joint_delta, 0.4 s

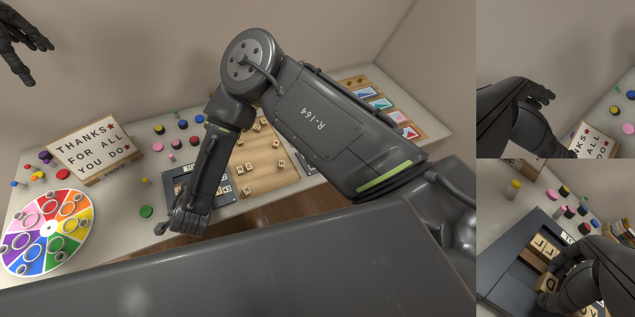R joints 94 -17 -131 119 45 -81 146, 303 86 36, 0 0 -100, 100 10 0, 25, tips 13 19 105, 20 56 106, 5 57 106, -9 36 47, -18 35 43. L joints 148 62 -125 117 91 -71 52, 482 261 393, 0 0 -100, -100 0 0, 81, tips 13 10 103, 18 -89 104, 3 -90 105, -11 -90 102, -24 -88 86. Torso joints 737. Base. Head -13 61. Camera 117 -12 589, 47 -11 -88, -22 -98 0

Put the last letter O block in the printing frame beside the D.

R554538541550526502472508t500497500i500506500m500505500r500499505l500498503 L499501499502498502502500 T502
